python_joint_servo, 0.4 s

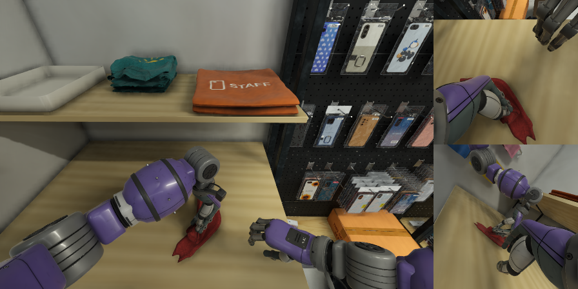R joints 63 70 -82 124 2 -9 50, 394 -111 875, 30 32 -90, 51 74 43, 28, tips 15 25 124, 21 69 125, 4 69 125, -13 69 122. L joints 74 15 -62 79 50 -97 10, 464 51 841, -45 41 -79, -59 53 61, 0, tips 13 -46 124, 22 -48 125, 4 -57 125, -12 -47 122. Torso joints 461. Base. Head 0 36. Camera 160 0 1364, 81 0 -59, 0 -100 0
right.servo_j([1.097, 1.219, -1.434, 2.164, 0.037, -0.163, 0.873])
right.gripper.move(0.028)
right.move_thumb(0.015, 0.025, 0.124)
right.move_index(0.021, 0.069, 0.125)
right.move_middle(0.004, 0.069, 0.125)
right.move_ring(-0.013, 0.069, 0.122)
left.servo_j([1.293, 0.265, -1.079, 1.370, 0.881, -1.690, 0.168])
left.gripper.move(0.000)
left.move_thumb(0.013, -0.046, 0.124)
left.move_index(0.022, -0.048, 0.125)
left.move_middle(0.004, -0.057, 0.125)
left.move_ring(-0.012, -0.047, 0.122)
torso.move(0.461)
base.move(0.000, 0.000, 0.000)
head.move(0.000, 0.628)

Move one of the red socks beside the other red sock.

left.servo_j([1.229, 0.364, -1.030, 1.552, 0.854, -1.588, 0.199])
left.gripper.move(0.025)
left.move_thumb(0.015, -0.025, 0.125)
left.move_index(0.023, -0.066, 0.126)
left.move_middle(0.004, -0.067, 0.126)
left.move_ring(-0.013, -0.067, 0.123)
